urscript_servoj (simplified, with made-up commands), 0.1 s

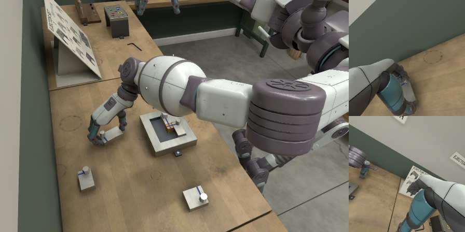R joints 126 62 -61 125 -102 98 -122, 625 -244 1197, 0 0 -100, 100 0 0, 119, tips 21 -14 152, 30 130 154, 6 130 155. L joints 137 29 -117 96 64 -74 103, 843 105 909, -1 0 -100, -87 -48 1, 71, tips 22 -13 153, 34 -104 155, 9 -104 154. Torso joints 377. Base. Camera 767 656 1559, -18 -67 -72, -98 19 7
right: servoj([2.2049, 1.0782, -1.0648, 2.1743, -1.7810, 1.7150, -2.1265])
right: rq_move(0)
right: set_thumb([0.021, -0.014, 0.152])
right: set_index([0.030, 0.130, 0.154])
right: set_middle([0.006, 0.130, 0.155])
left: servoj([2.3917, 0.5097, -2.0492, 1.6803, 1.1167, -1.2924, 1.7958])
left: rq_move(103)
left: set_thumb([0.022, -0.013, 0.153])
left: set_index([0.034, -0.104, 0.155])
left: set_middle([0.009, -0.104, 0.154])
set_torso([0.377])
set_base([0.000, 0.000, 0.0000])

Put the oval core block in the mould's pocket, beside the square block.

left: servoj([2.3949, 0.5109, -2.0469, 1.6820, 1.1191, -1.2955, 1.7938])
left: rq_move(138)
left: set_thumb([0.023, -0.042, 0.149])
left: set_index([0.033, -0.090, 0.154])
left: set_middle([0.008, -0.089, 0.152])
